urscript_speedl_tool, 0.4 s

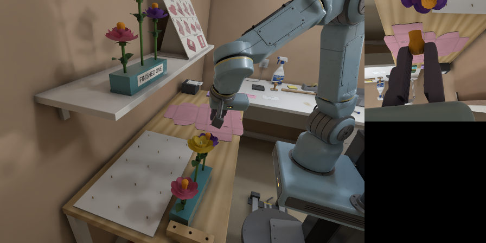R 115 276 523, -3 93 38, -100 -3 -3, 15. Base. Camera 535, 3 50 87, 100 -6 0

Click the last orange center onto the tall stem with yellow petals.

speedl(in_tool([0.114, 0.085, -0.102, -0.09, -0.68, -0.11]), a=5)
rq_move(222)
set_base([0.000, 0.000, 0.000])
